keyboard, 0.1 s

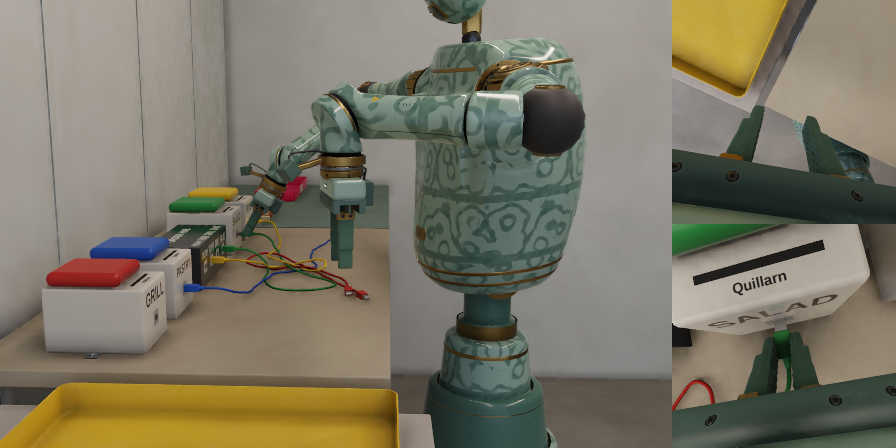R -232 388 2008, -50 87 3, 8 1 100, 15. L 7 259 1133, -1 100 0, -20 0 98, 42. Base. Camera 443, 0 18 98, 100 0 0

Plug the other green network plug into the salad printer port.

R> a3 x15
